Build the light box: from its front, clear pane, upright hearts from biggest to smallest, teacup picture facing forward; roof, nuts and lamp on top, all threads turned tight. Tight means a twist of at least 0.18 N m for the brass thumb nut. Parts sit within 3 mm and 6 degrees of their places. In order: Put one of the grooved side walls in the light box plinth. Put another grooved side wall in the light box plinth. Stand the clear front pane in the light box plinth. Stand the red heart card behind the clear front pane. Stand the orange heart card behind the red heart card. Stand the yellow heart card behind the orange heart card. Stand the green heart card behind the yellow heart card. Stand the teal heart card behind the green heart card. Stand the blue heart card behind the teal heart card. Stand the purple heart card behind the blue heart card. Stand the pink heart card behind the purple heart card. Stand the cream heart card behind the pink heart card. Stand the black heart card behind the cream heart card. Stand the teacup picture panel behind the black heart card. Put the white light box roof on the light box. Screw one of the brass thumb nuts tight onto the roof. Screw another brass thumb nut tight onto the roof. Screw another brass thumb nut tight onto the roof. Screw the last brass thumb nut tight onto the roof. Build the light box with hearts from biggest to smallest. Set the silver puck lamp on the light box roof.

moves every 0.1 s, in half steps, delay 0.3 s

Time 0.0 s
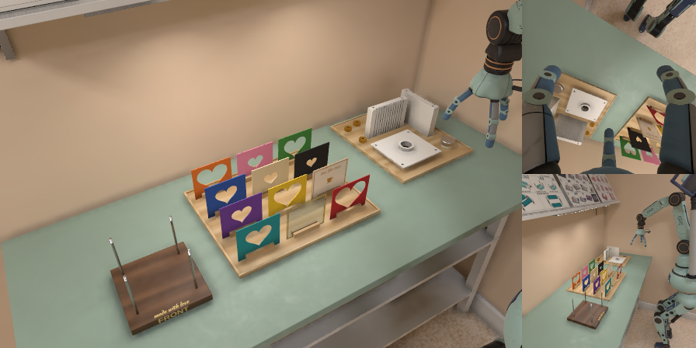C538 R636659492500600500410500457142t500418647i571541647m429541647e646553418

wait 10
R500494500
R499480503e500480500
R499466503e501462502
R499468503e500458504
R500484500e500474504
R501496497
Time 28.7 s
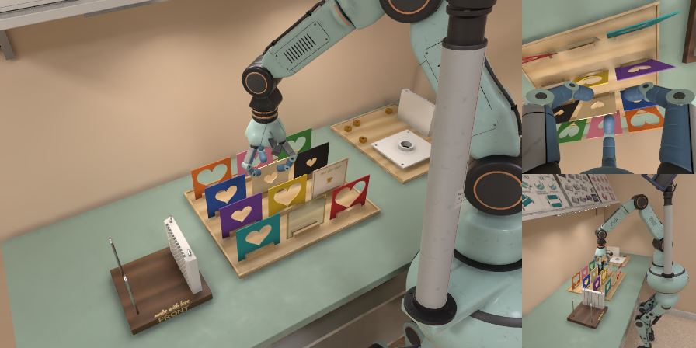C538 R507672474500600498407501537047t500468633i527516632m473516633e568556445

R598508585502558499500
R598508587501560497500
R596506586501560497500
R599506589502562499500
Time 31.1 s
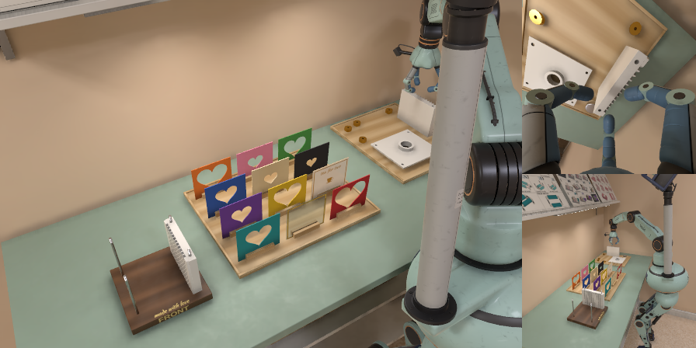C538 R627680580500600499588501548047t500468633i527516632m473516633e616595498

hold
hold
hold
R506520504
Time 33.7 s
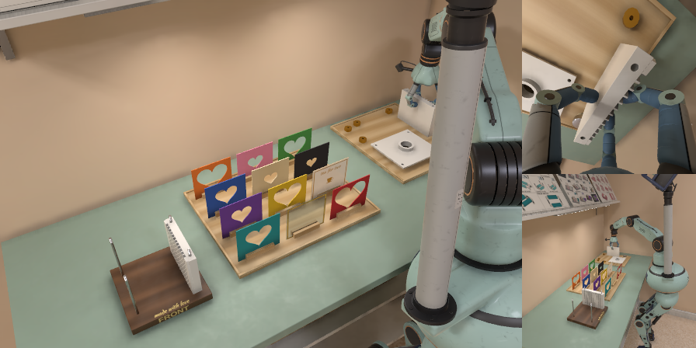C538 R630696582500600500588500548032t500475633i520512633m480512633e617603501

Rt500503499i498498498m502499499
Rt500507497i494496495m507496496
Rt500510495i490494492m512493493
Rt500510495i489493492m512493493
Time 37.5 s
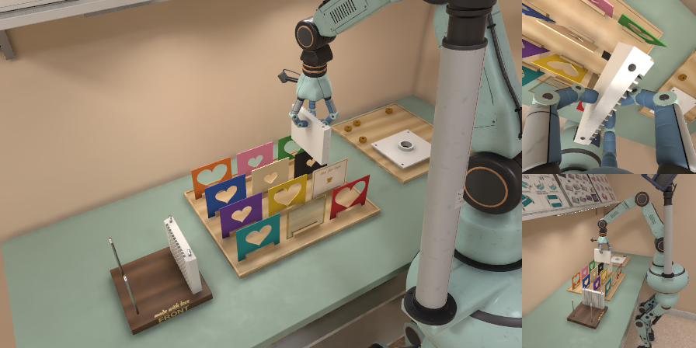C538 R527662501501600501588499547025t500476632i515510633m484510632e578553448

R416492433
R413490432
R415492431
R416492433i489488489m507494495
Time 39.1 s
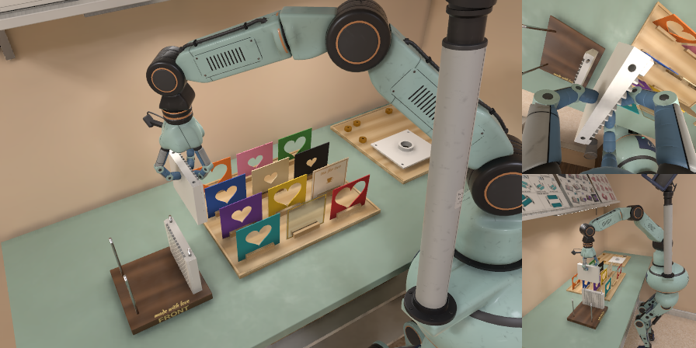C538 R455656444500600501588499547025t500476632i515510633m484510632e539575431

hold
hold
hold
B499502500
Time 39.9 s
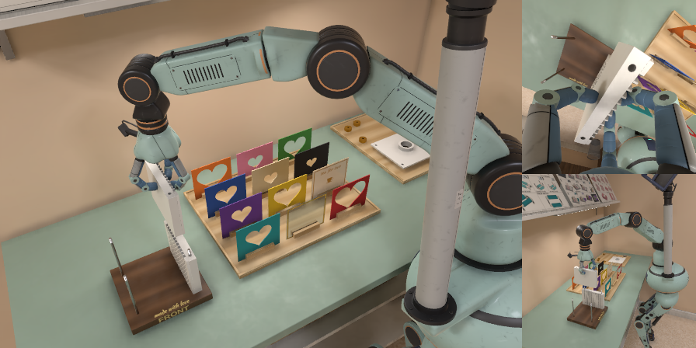C538 R446655436500600500588500547025t500476632i515510633m484510632e531583427

B487531500
Rm505495497 B487533500
B487531500
B488528501
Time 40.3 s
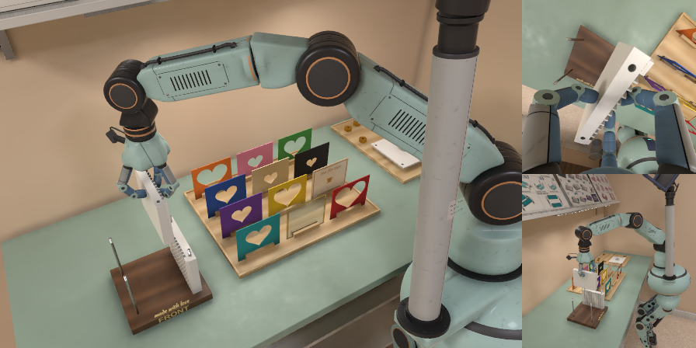C538 R439655427500600500588500547025t500476632i515510633m484510632e524583417

B490523501
B494517500
B497509500
hold
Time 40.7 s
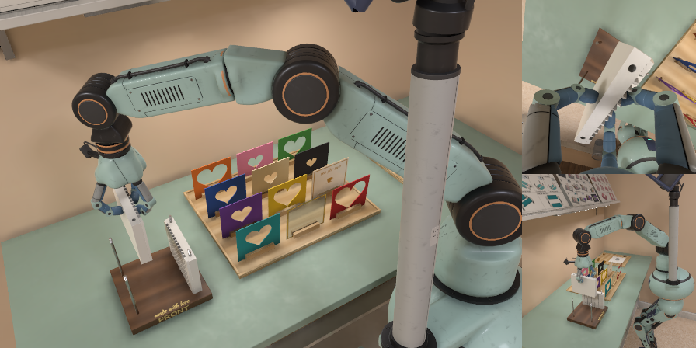C538 R430655416500600500588500547025t500476632i515510633m484510632e515583406

hold
hold
hold
Ri489487489
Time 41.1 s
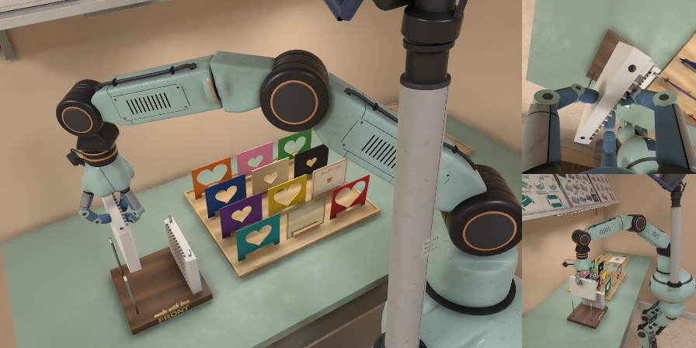C538 R428655413500600500588500547025t500476632i515510633m484510632e514583404

hold
hold
hold
hold
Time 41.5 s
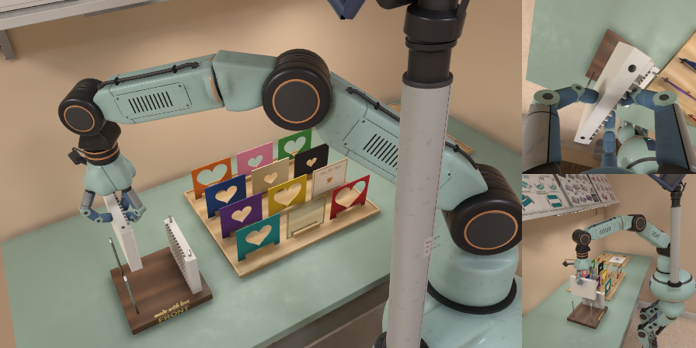C538 R428655413500600500588500547025t500476632i515510633m484510632e514583405

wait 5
R483500494499500498500
R467502487499502496500
R472510487498502494500
R484516491
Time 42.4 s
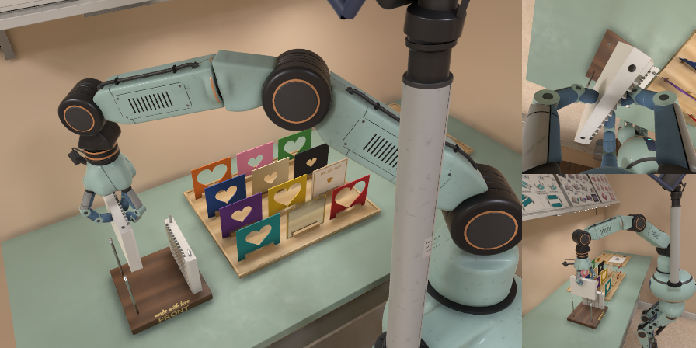C538 R428655413500600500588500547025t500476632i515510633m484510632e514583404

R495514498i490487490m504495497
R498512501
R500506500
Ri489487489
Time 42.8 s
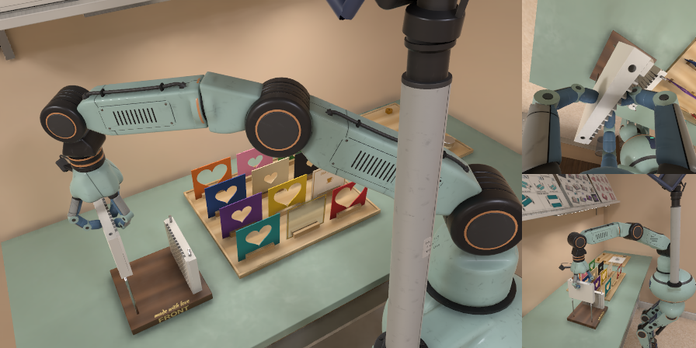C538 R423658411503600499588498547025t500476632i515510633m484510632e507594403

hold
hold
R500502500
R500506500
R500510500
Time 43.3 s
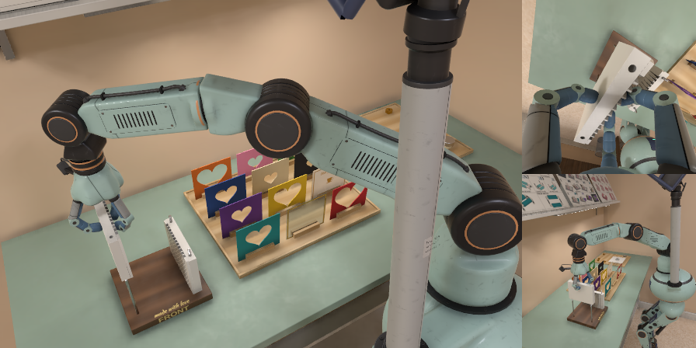C538 R423659411503600499588498547025t500476633i515510633m484510632e507595403

R500510500
R500510500
R500510500
R500510500
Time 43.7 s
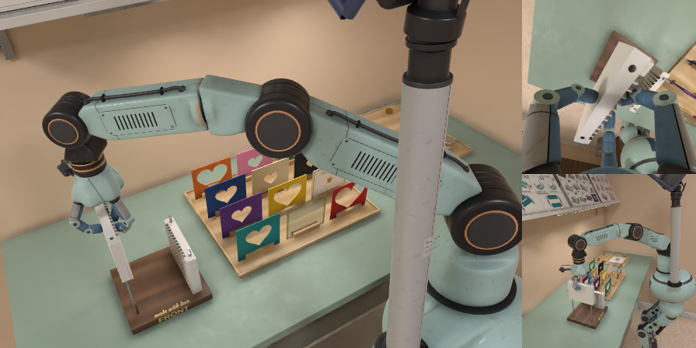C538 R423661411503600499588498547025t500476633i515510633m484510632e507595403

R500510500
R500510500
R500498500i491487490
hold
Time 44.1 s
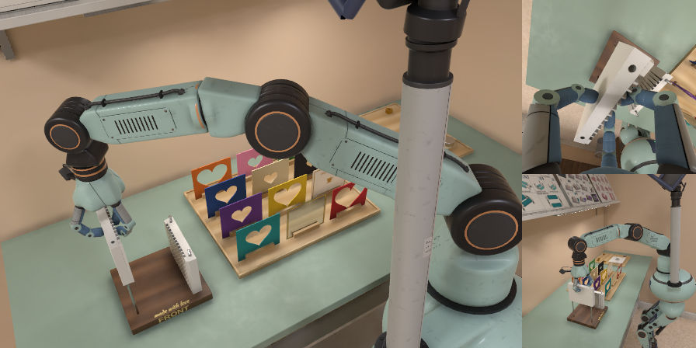C538 R422663411503600499588498547025t500476633i515510633m484510632e507595403

hold
hold
hold
hold
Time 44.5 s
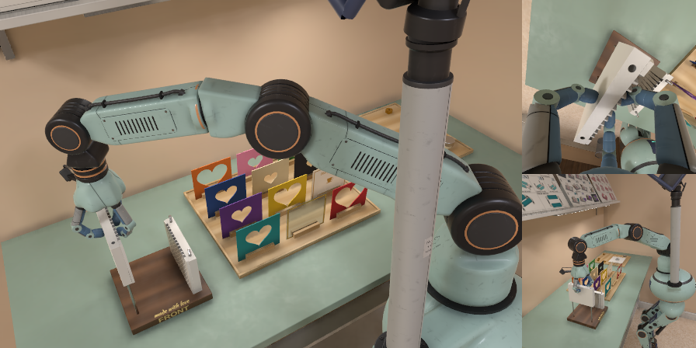C538 R422663411503600499588498547025t500476633i515510632m484510632e507595403

hold
R500500500
hold
R500502500
hold
R502502499
hold
R503502501
hold
R501500502
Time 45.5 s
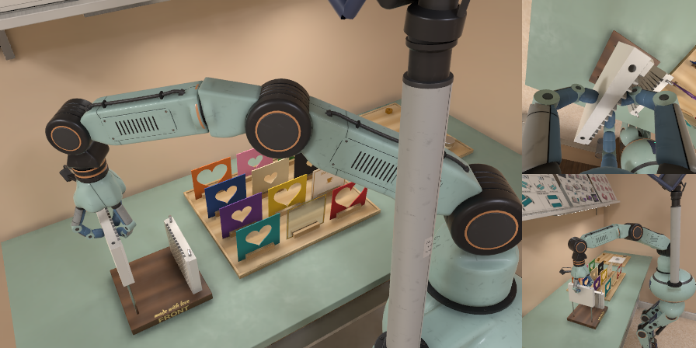C538 R423663411503600499588498547025t500476632i515510632m484510632e507595403

R499500503
R498502501
hold
R499500498
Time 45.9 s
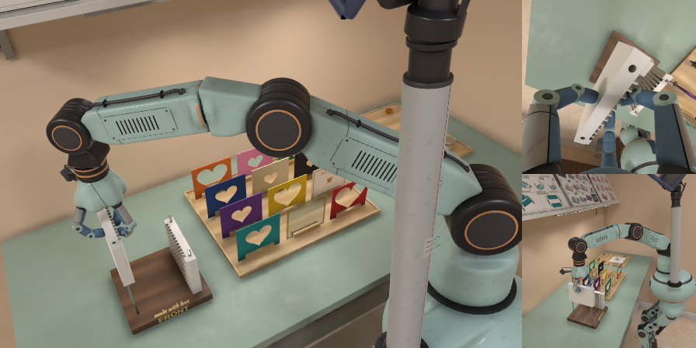C538 R423663411503600499588498547025t500476632i515510632m484510632e507595403

hold
hold
R500500500
hold
R500500500
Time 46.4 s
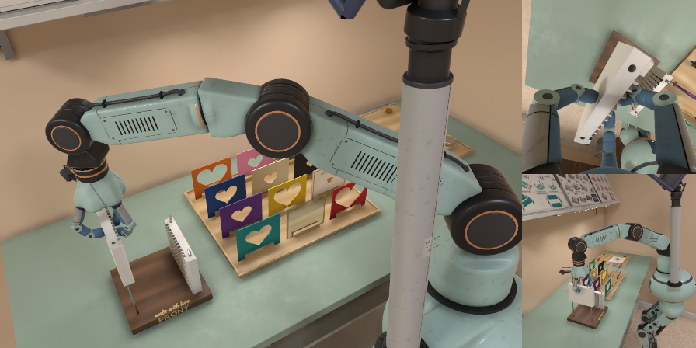C538 R423663411503600499588498547025t500476632i515510632m484510632e507595403

R500504500
R500506500
R500506500
hold
hold
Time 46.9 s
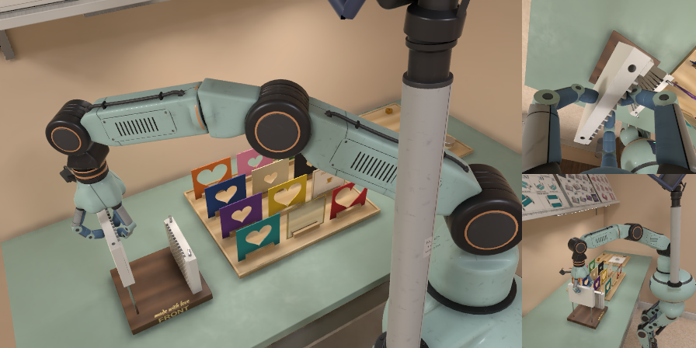C538 R422664411503600499588498547025t500476633i515510632m484510632e507595403

hold
R502522499
R502546499
R500562500
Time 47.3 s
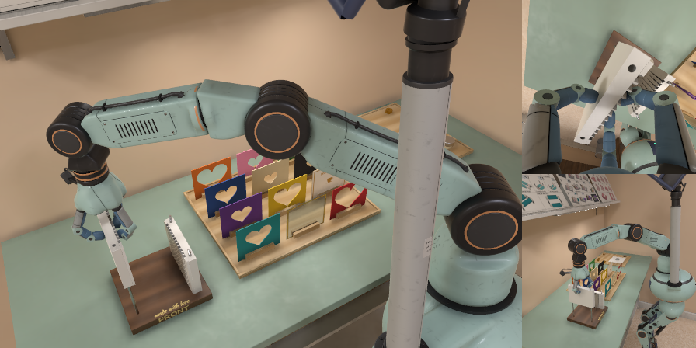C538 R422665411503600499588498547025t500476633i515510632m484510632e507595403

R500566500
R500566500
R500564500
R500554500
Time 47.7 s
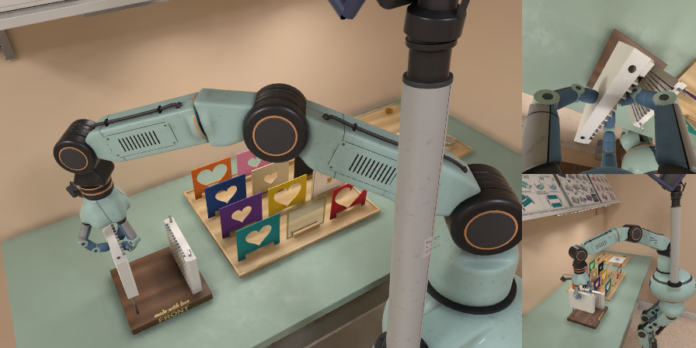C538 R423675411503600499588498547025t500476633i515509632m484510632e506597404

R500542500
R500532500
R500520500
R500510500
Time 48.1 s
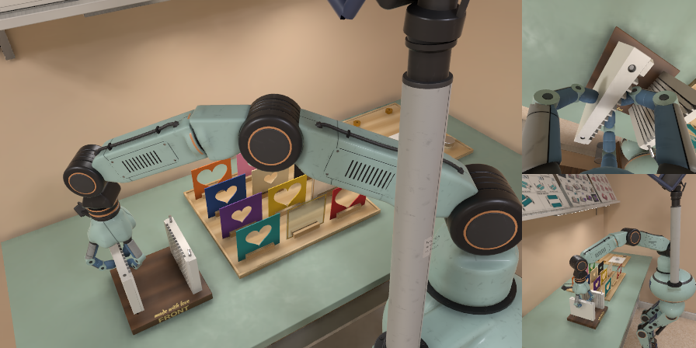C538 R423689411503600499588498547025t500476633i515509632m484510632e504603404

hold
hold
Rt500508496i492492493m503496498
Rt500503499i497497498m501499499
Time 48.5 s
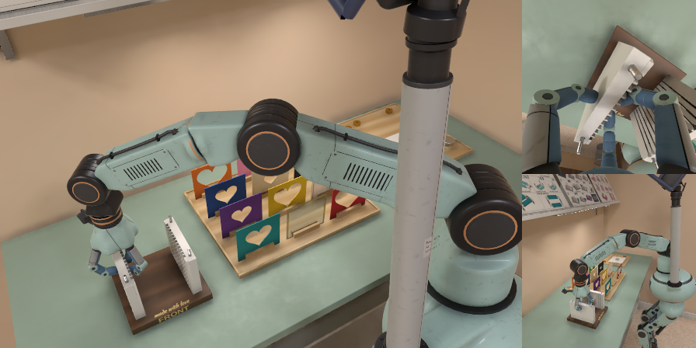C538 R422692411503600499588498547025t500476633i515509632m484510632e503604404

R502496499t500499500i501500500m499501500
R502492499t500497500i503502500m497502500
R502470499t500496500i504502500m496502500
R505444502t500498499m497501500
R516428509500496500500
R534426517500488500500t500502500i503501500m498500500
R557436528500480500500t500503500i503501500
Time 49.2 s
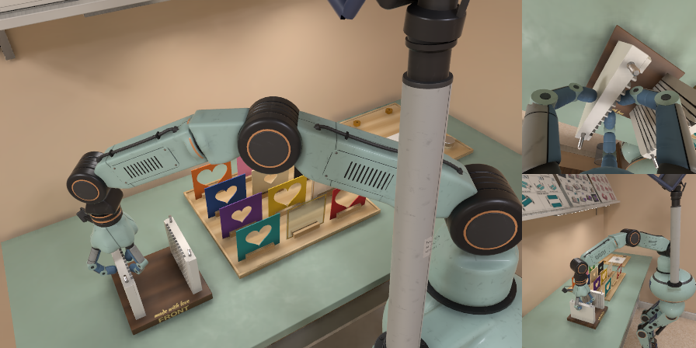C538 R423689411503600499588498547031t500472633i517511633m482512632e504602404

R577452535500472500500
R589474539500466500500
R594490542500462500500
R596502546499456498500
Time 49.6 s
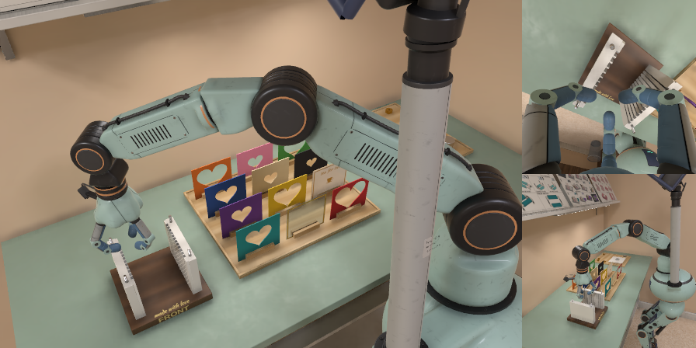C538 R430675414502600500584498554034t500473633i520512633m479512632e511588406

R596508546501454497500
R595512544502452499500
R595512544500450500500
R594512542499450498500
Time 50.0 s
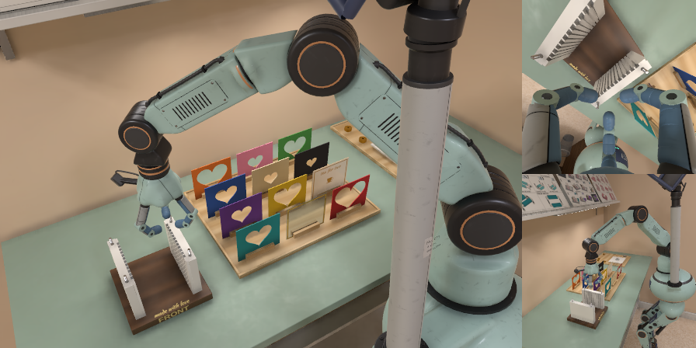C538 R450672423502600500565499576034t500474632i522513633m479512632e526571411

R593512543500450500500
R593512544500448500500
R596512546499448498500
R595514544499450498500
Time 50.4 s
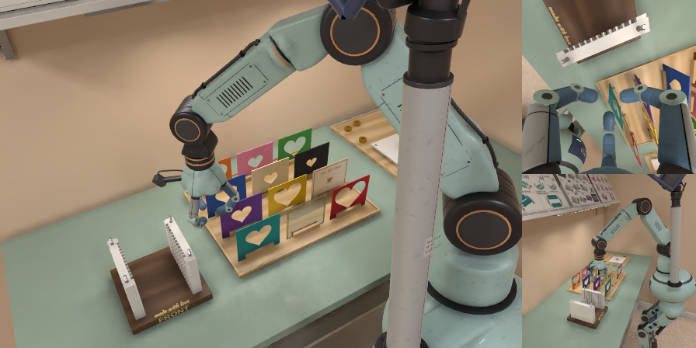C538 R473675434501600501529499596034t500474632i522513633m479512632e541559416

R593514543500452500500
R595514544500454500500
R596516546500456500500
R596516546499460498500
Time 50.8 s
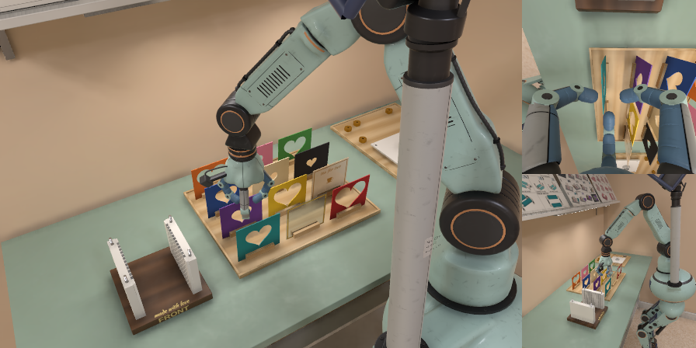C538 R491677442500600500496500600034t500474632i522513633m479512632e549555418

R593516543501464497500
R576514534501472497500
R557510526500482500500
R529504515500492500500
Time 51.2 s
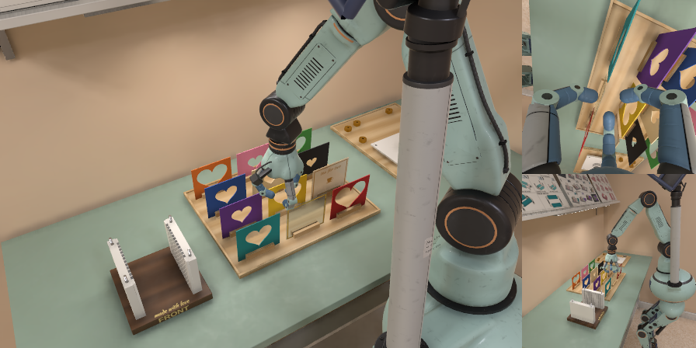C538 R515681453499600499462500592034t500474632i522513633m479512632e561551421

hold
R500500500501498497500
hold
hold
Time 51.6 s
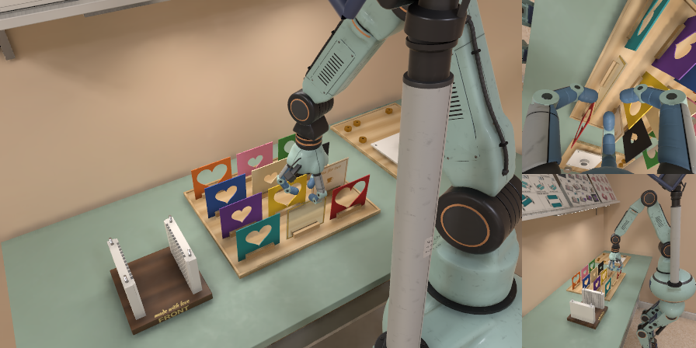C538 R525683457499600499451500587034t500474632i522513633m479512632e564551422

hold
hold
R501516504500502500500t500505500i496497500m504498501
R501532508
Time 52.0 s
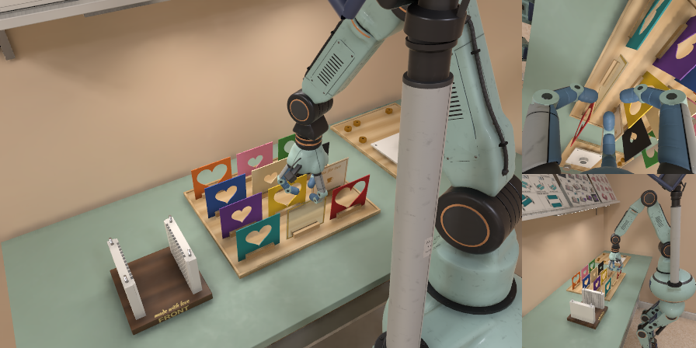C538 R525683457500600500450500587034t500474632i522513633m479512632e563551422

R501536508t500505500i495497500m504498500
R501532504t500504500m504498500
R501528502t500499500i498499499m502499499
R500524500t500503498i494497496m506496496
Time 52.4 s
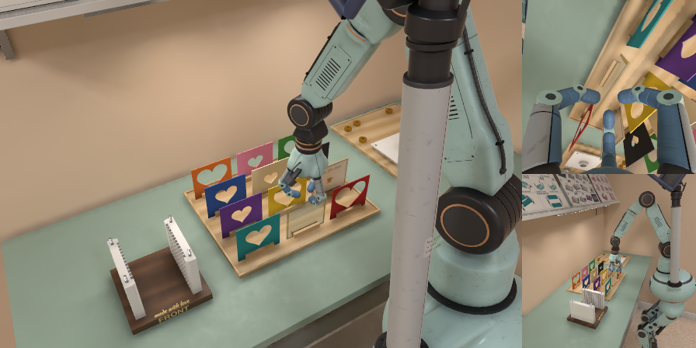C538 R525687458500600500451500587027t500479632i519511633m481511633e561553425

R500514500t500500499i497498498m502499498
Rt500504498i494496497m506496497
Rt500500501i500500501m500500501
Rt500503499i497498499m504498499
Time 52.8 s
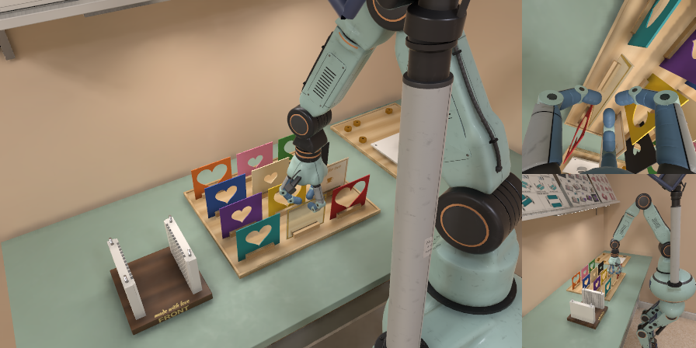C538 R525693459500600500451500587017t500481631i514508630m486508630e558556429

Rt500503502i498499503m501499503
Rt500504501m502499502
Rt500504501i498499502m502499502
Rt500504501i496498501m504498501
Rt500505500i496498500m504498500
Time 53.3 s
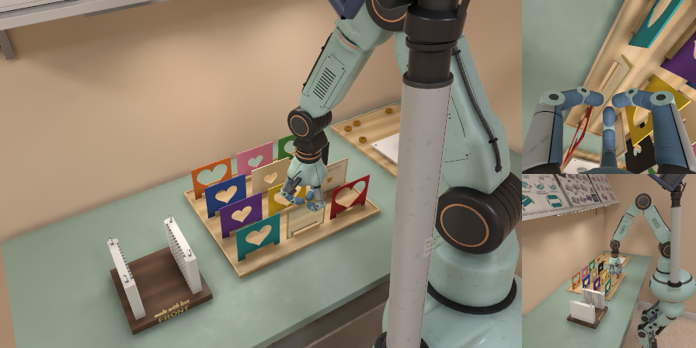C538 R525693459500600500451500587011t500484632i511506631m489506631e558556429

Rt500505500i495498500m504498500
Rt500500499i495497500m505497500
Rt500502498i496497497m504497497
Rt500505496i493495493m507495493
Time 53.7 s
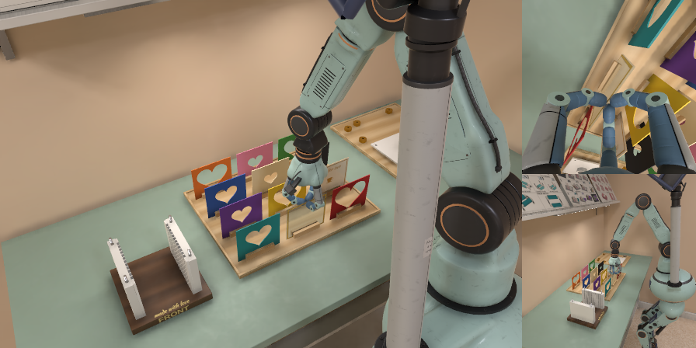C538 R525693459500600500451500587004t500489633i508505633m492505633e558556429

Rt500509494i490494489m510494490
hold
Rt500509495i490494491m510494492
hold
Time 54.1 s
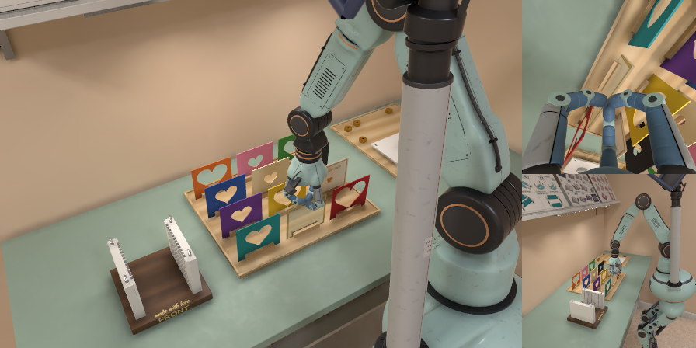C538 R525693459500600500451500587001t500489632i506504633m494504632e558556429

Rt500508495
hold
R500496500
R500476500
R500450500
R499422498
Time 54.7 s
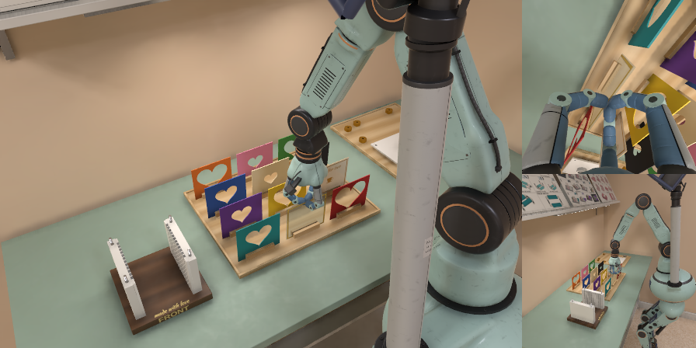C538 R525693459500600500451500587000t500490632i506504632m494504632e558556429

R494402496
R488394492
R481396488
R465402481
